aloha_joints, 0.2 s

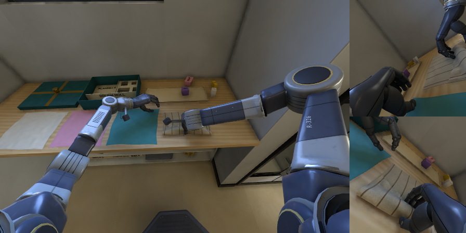R joints 22 98 -122 97 49 -55 99, 526 -80 858, 0 -1 -100, 100 -2 0, 37, tips 15 22 124, 21 73 126, 4 75 125, -12 71 122, -28 72 109. L joints 26 55 -52 42 112 -57 -84, 669 84 881, 25 -52 -82, -36 73 -58, 30, tips 15 -25 124, 21 -69 125, 4 -69 125, -12 -70 121, -28 -72 109. Torso joints 556. Base. Camera 113 -4 1416, 67 -4 -74, -5 -100 0
[0.446, 0.964, -0.905, 0.741, 1.960, -1.002, -1.464, 0.31, 0.015, -0.025, 0.124, 0.021, -0.069, 0.125, 0.004, -0.069, 0.125, -0.012, -0.070, 0.121, -0.028, -0.072, 0.109, 0.387, 1.711, -2.129, 1.699, 0.863, -0.954, 1.720, 0.38, 0.015, 0.022, 0.124, 0.021, 0.073, 0.126, 0.004, 0.075, 0.125, -0.012, 0.071, 0.122, -0.028, 0.072, 0.109, 0.556, 0.000, 0.000, 0.000]

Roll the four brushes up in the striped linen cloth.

[0.446, 0.964, -0.905, 0.740, 1.960, -1.002, -1.464, 0.31, 0.015, -0.024, 0.124, 0.021, -0.068, 0.125, 0.004, -0.069, 0.125, -0.012, -0.070, 0.121, -0.028, -0.072, 0.109, 0.387, 1.709, -2.131, 1.697, 0.861, -0.951, 1.720, 0.36, 0.015, 0.023, 0.125, 0.021, 0.072, 0.126, 0.004, 0.073, 0.125, -0.012, 0.071, 0.122, -0.027, 0.073, 0.109, 0.556, 0.000, 0.000, 0.000]
